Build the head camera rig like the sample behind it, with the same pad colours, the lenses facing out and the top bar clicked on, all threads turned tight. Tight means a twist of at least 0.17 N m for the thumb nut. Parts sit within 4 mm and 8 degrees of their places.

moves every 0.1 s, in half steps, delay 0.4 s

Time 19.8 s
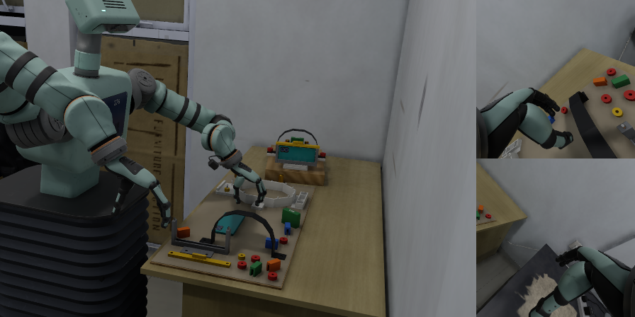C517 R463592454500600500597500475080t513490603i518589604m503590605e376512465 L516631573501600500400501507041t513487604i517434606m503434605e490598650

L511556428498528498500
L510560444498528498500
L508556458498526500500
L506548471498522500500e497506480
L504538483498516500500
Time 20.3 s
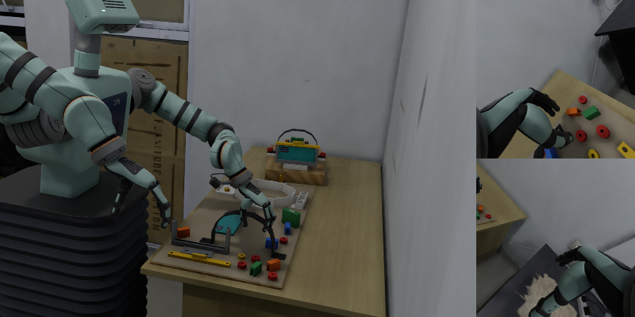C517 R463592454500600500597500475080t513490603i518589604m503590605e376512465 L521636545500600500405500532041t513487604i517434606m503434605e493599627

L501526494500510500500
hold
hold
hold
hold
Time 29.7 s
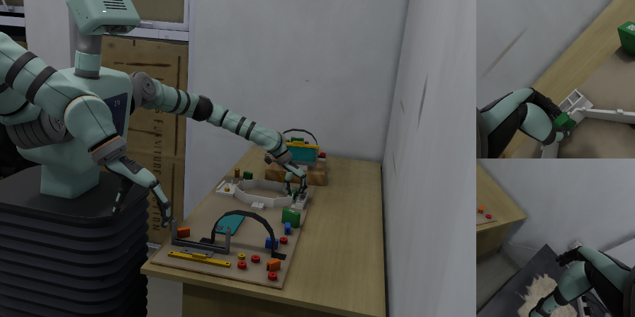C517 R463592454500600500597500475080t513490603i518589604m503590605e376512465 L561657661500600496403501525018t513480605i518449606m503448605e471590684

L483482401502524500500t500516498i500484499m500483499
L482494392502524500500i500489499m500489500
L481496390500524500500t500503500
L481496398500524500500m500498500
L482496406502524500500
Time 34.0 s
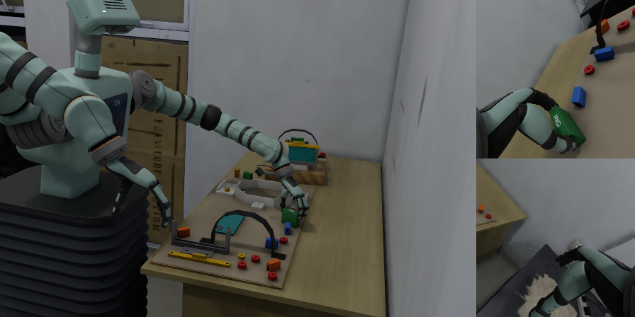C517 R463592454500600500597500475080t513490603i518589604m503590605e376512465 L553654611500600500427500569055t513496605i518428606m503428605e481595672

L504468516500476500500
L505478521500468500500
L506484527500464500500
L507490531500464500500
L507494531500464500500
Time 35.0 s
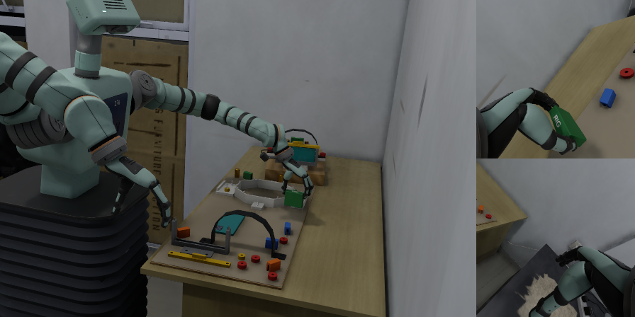C517 R463592454500600500597500475080t513490603i518589604m503590605e376512465 L556641620499600500406500534055t513496605i518429605m503428605e480587677

L507496531500462500500
L508496529500464500500
L508496529500464500500
L507496531500462500500t502486500i499508500
L506496529500462500500
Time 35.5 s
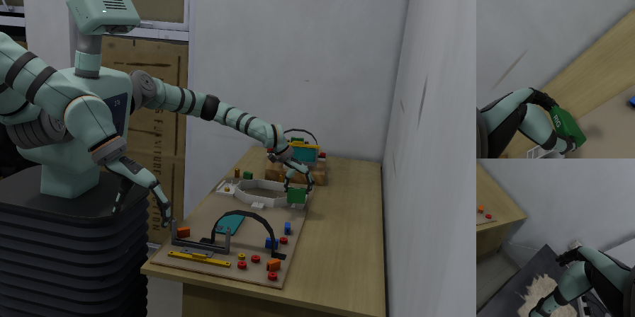C517 R463592454500600500597500475080t513490603i518589604m503590605e376512465 L559642629500600500400500499055t513496605i518429605m503428605e479587678

L506496529502464500500
L507496531502464500500
L509496531500462500500
L508496529500462500500
L506496529502464500500t499486499
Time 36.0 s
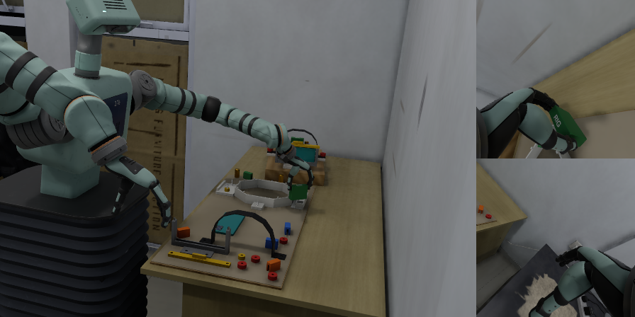C517 R463592454500600500597500475080t513490603i518589604m503590605e376512465 L561642637500600499407499464055t514496605i517428605m503428605e481588676

L507496531502464500500
L506496529500464500500
L506496529500462500500
L507498531500462500500
L509496531502464500500e518494473
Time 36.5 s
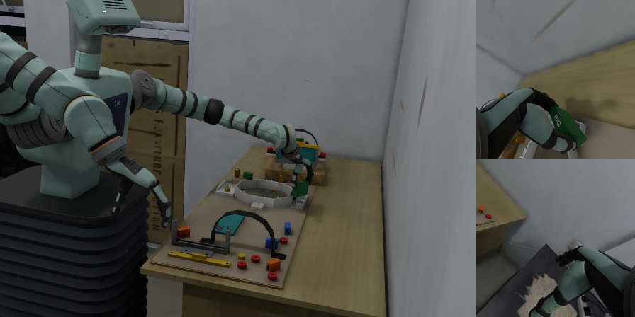C517 R463592454500600500597500475080t513490603i518589604m503590605e376512465 L564641645500600500423500437055t514496605i517428605m503428605e483589672

L508496529502464500500
L506498529502464500500
L504504526500470498500
L503510522500476498500
L502518514
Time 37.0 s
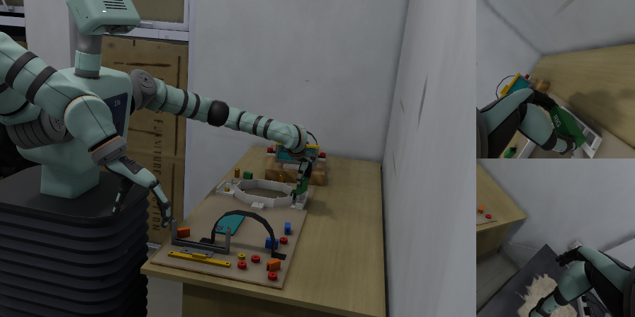C517 R463592454500600500597500475080t513490603i518589604m503590605e376512465 L567642654499600500453499412055t513496604i517428605m503428605e487589666

L501522506
L498514502500500500500
hold
hold
hold
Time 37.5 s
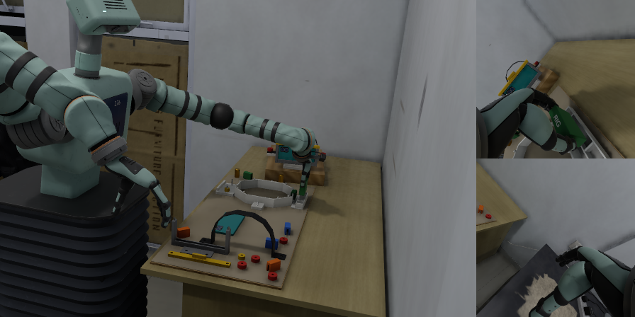C517 R463592454500600500597500475080t513490603i518589604m503590605e376512465 L569646659500600500472499404055t513496604i517428605m503428605e490590659

hold
L496498499
L496500499502502498500
L496500499
L498502500
L498504500
L498506500
L496510501
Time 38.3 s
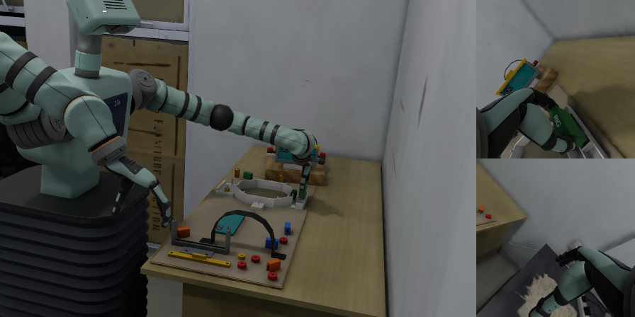C517 R463592454500600500597500475080t513490603i518589604m503590605e376512465 L568647659500600500472500404055t513496604i517428605m503428605e490591659

L496512501
L498514500
L498514500
L498510500
L496504501
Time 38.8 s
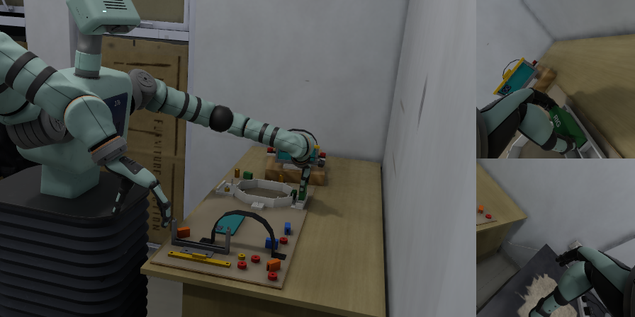C517 R463592454500600500597500475080t513490603i518589604m503590605e376512465 L568650659500600500472500404055t513496604i517428605m503428605e490592658

hold
L498498500t499487500i500508500
hold
hold
Lt499490500i500506500m500504500
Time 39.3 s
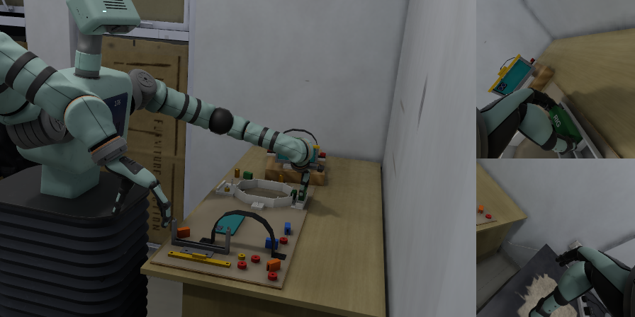C517 R463592454500600500597500475080t513490603i518589604m503590605e376512465 L568654660500600500472500404055t513496604i517428605m503428605e490594656

L498496500t500497500i500502500m500501500
Lt500501500i500499500m500499500
L498498500t500501500i500499500m500499500
Lt500502500i500498500m500498500
L496492501t500502500i500497500m500497500
L496478501t500505500i500494500m500493500
L496464503t500503500i500494500
L494450515500504500500t500501500
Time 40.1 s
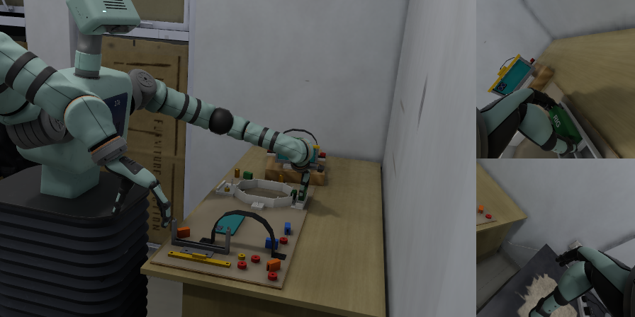C517 R463592454500600500597500475080t513490603i518589604m503590605e376512465 L568654660501600500472500404059t512498604i517427606m503427605e490594656

L488446530500512500500
L479462560500522500500
L472482585500530500500
L468492596500534500500e448472583
L468496596500536500500
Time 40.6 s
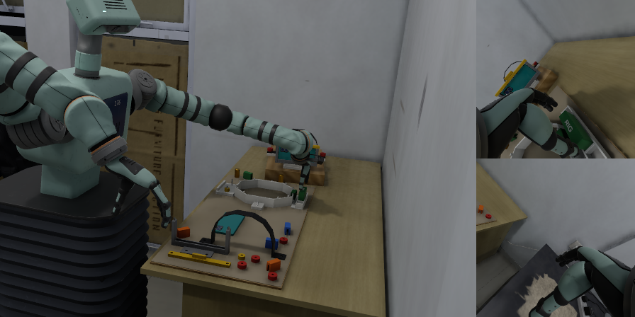C517 R463592454500600500597500475080t513490603i518589604m503590605e376512465 L568646662501600500469501405069t512502604i517420606m503420605e489591660

L468498596498536502500
L470498594498534500500
L472498585500534500500
L475500577500536500500
L479512562500536500500
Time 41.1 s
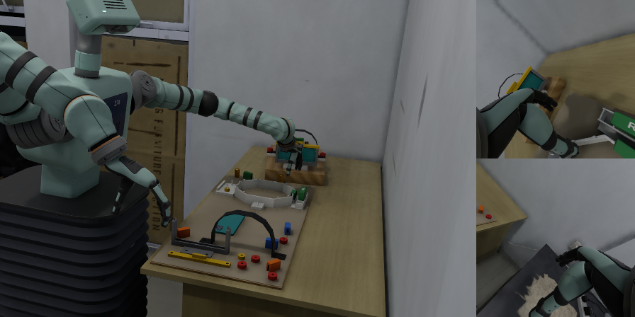C517 R463592454500600500597500475080t513490603i518589604m503590605e376512465 L560643685500600500442501418069t512502604i517420606m503420605e476584682

L483522547500532500500
L490524528500524498500
L494524513502516498500
L495514505
hold
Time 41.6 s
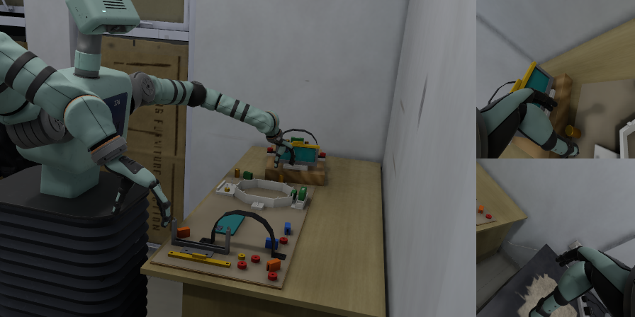C517 R463592454500600500597500475080t513490603i518589604m503590605e376512465 L554645706500600500419500442069t512502604i517420606m503420605e464579693

L498496498500500500500
hold
hold
hold
hold
L499494496
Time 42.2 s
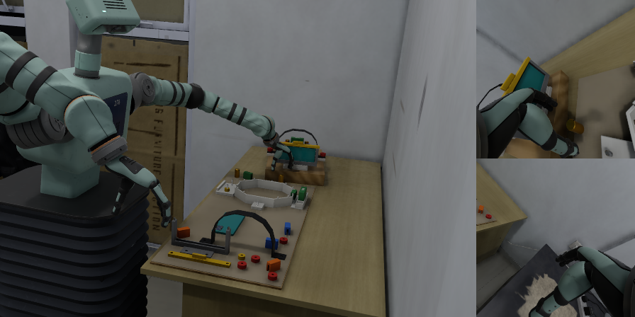C517 R463592454500600500597500475080t513490603i518589604m503590605e376512465 L553650709500600501413501450069t512502604i517420606m503420605e462581693

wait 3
L498500500t500495500i500504500m500505500
L498504500
L498504498t500495500m500505500
L498504498t500495500i500503500m500505500
L498504498498500500500t500495500i500503500m500505500
L498504500t500495500i500504500m500505500
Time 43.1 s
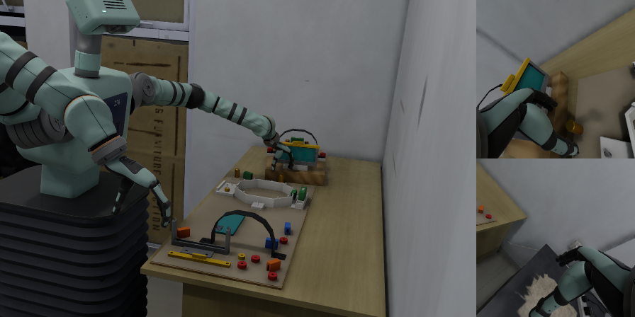C517 R463592454500600500597500475080t513490603i518589604m503590605e376512465 L553650708501600500413501450069t512502604i517420606m503420605e463581693

L498504500t500495500i500503500m500505500
L498504498t500495500i500504500m500505500
L500502498t500496500i500504500m500505500
L500504500t500496500i500504500m500505500
L498512500t500496500i500504500m500505500
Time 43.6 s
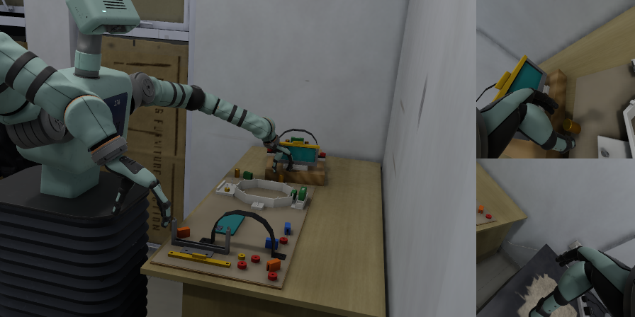C517 R463592454500600500597500475080t513490603i518589604m503590605e376512465 L553652708500600500413500450053t513493604i517427606m503429605e463582692

L496518499t500496500i500505500m500505500
L498516498t500496500i500505500m500505500
L498508500t500496500i500505500m500505500
L498502500t500496500i501506500m500505500
Lt500496500i501506500m500505500
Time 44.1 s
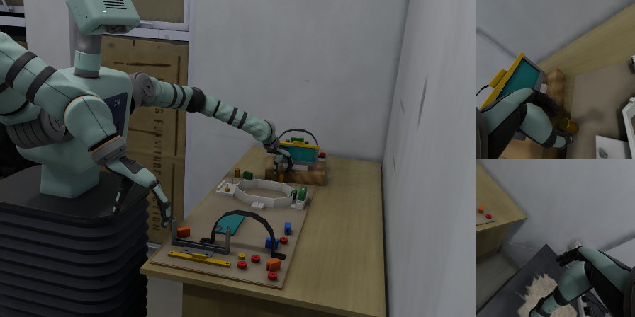C517 R463592454500600500597500475080t513490603i518589604m503590605e376512465 L553655708500600500413500450040t513487604i517432606m503436605e464584692

Lt500496500i500506500m500505500
Lt500496500i500506500m500505500
Lt500496500i500506500m500506500
Lt500495500i500506500m500506500
Lt500495500i500507500m500506500
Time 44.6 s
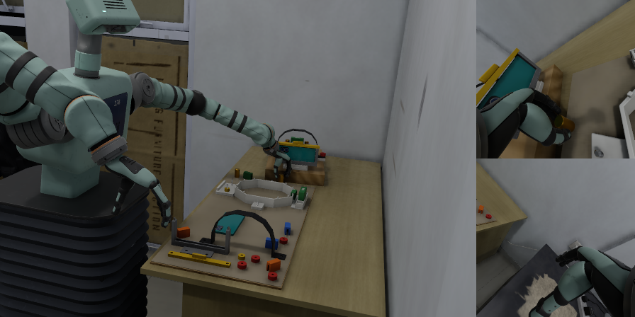C517 R463592454500600500597500475080t513490603i518589604m503590605e376512465 L553658708500600500413500450028t513482604i518440606m503443605e464586691

Lt500500499m500502500
Lt500495498i500504498m500502498
Lt501489497i499506497m500502498
L498494498i499504498
L499482496500502500500
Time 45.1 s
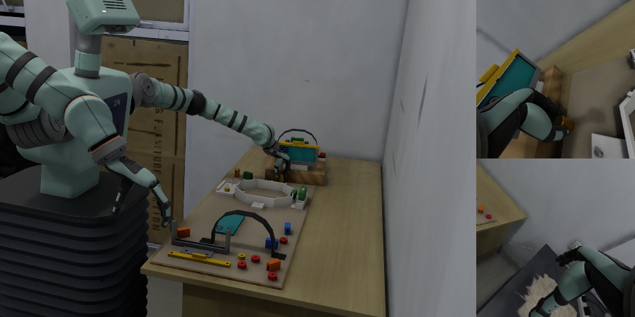C517 R463592454500600500597500475080t513490603i518589604m503590605e376512465 L553658708500600500413500450015t513477605i518448606m503451606e464586691

L502468490500506500500i500506498
L510460472500514500500m501503499
L519458453500522500500t501490498i500507498
L529462435500526500500t501489497i499508497
L535468424500528500500t501487497m500504498
